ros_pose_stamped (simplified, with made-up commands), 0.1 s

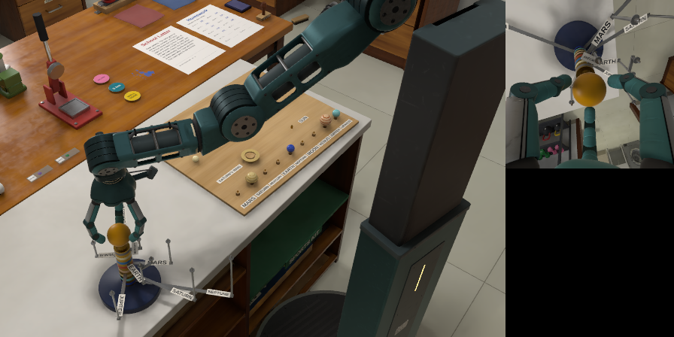R 276 508 211, -16 15 -98, -83 51 21, 59, tips 0 -38 152, 33 19 152, -33 19 153. Base. Camera -528 790 1167, 56 -46 -69, -62 -78 2
pose: {position: {x: 0.2764, y: 0.5081, z: 0.2110}, orientation: {x: 0.481, y: -0.870, z: -0.105, w: 0.033}}
gripper: {position: 0.0593}
thumb: {thumb_x: 0.0000, thumb_y: -0.0379, thumb_z: 0.1524}
index: {index_x: 0.0326, index_y: 0.0188, index_z: 0.1521}
middle: {middle_x: -0.0331, middle_y: 0.0191, middle_z: 0.1527}
base: {forward: 0.0000, left: 0.0000, turn_left: 0.000}

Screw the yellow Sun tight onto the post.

pose: {position: {x: 0.2762, y: 0.5077, z: 0.2099}, orientation: {x: 0.654, y: -0.749, z: -0.098, w: 0.031}}
gripper: {position: 0.0588}
thumb: {thumb_x: 0.0000, thumb_y: -0.0382, thumb_z: 0.1524}
index: {index_x: 0.0330, index_y: 0.0185, index_z: 0.1521}
middle: {middle_x: -0.0338, middle_y: 0.0190, middle_z: 0.1519}
